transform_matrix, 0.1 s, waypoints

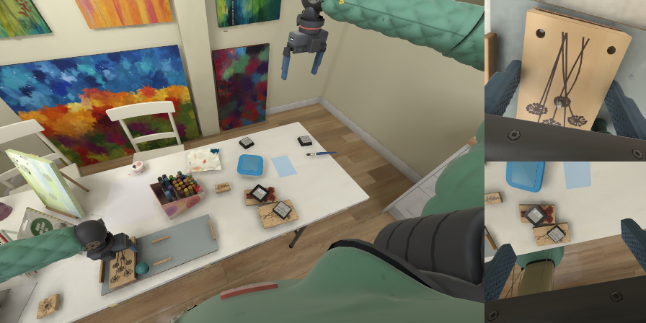R 673 -442 549, 0 0 -100, 0 -100 0, 110. L 484 339 50, 1 0 -100, 2 -100 0, 84. Base. Camera 135 -28 833, 61 -23 -76, -35 -94 0
right matrix: 1.000 0.000 -0.002 0.673 0.000 -1.000 0.001 -0.442 -0.002 -0.001 -1.000 0.549; gripper: 0.110
left matrix: 1.000 0.017 0.006 0.484 0.017 -1.000 0.003 0.339 0.006 -0.002 -1.000 0.050; gripper: 0.084
base: 0.000 0.000 0.000

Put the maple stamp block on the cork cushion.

right matrix: 1.000 0.000 0.000 0.672 0.000 -1.000 0.000 -0.441 0.000 0.000 -1.000 0.550
left matrix: 1.000 0.018 0.005 0.484 0.018 -1.000 0.002 0.340 0.005 -0.002 -1.000 0.044; gripper: 0.075
base: 0.000 0.000 0.001
